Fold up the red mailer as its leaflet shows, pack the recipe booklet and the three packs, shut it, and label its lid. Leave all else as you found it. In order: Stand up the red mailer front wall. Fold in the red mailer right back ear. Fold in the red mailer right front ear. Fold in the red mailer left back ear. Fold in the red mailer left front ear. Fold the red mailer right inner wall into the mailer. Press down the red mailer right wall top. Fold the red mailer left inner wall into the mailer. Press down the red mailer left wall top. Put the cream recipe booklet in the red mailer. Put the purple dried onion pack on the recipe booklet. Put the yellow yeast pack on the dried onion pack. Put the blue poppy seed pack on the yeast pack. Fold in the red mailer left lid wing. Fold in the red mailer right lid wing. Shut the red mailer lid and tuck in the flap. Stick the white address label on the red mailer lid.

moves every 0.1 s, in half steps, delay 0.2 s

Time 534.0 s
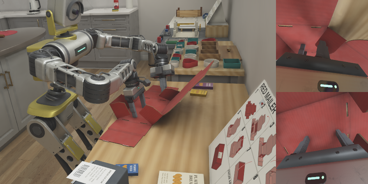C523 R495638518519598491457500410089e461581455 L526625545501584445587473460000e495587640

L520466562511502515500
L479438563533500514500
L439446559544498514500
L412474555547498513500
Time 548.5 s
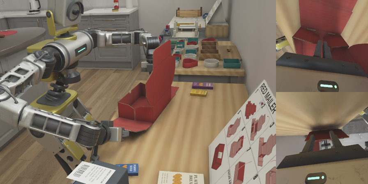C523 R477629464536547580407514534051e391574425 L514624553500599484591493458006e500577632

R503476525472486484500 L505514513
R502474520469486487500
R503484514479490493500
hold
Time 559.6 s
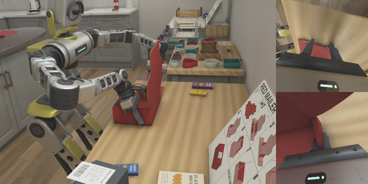C523 R497637490539592490478499403010e439576434 L514637595478593469595514471051e477580664

L495478474421500498500
L500476478432502498500
L502478484448502500500
L501486492470500500500
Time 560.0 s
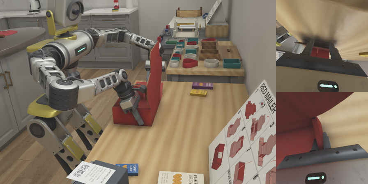C523 R497637490539592491478499402009e439576434 L513633591479566428595498470051e467580670

hold
hold
hold
hold
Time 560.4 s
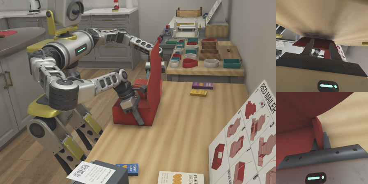C523 R497637491539592491479500402009e439576434 L513631589479551417595492471051e466581671

hold
L502500501
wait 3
L494492498492502494500
L485486494484504487500
L481484488491506481500
L483482482503510477500
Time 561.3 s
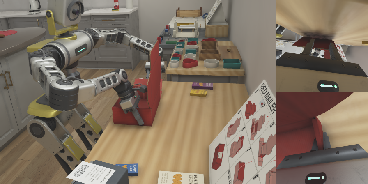C523 R497637491539592491479500402009e439576434 L513630589480549415595488470051e464580672

L487476479512514470500
L490472476517518464500
L496468468512530444500
L507466457503542425504
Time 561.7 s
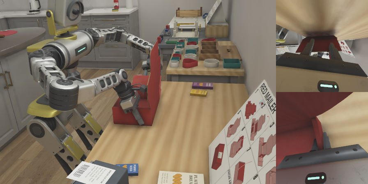C523 R497637491539592492480500402009e439576434 L509625586483555418588471462051e463577673

L510472446498550417500e525502487
L513478436493552417511
L515490428492550421500
L514500424495546424509
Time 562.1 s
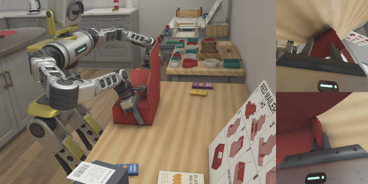C523 R497637491539592491479500402009e439576434 L510618576491564423544434440066e467578670

L511500416500542433500
L504500411507534440500e560518449
L496512420531518452500e572498437
L489522433553502461497e586488412
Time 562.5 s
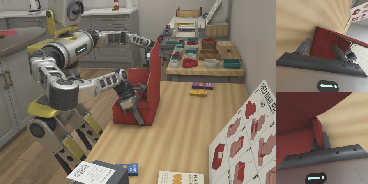C523 R497637491539592491479500402009e439576434 L513617556501565424477426437075e478584662

L487534447566486467500e593488385
L489548465571474469494e590486362
L493550486565470473500
L497548503555474477485
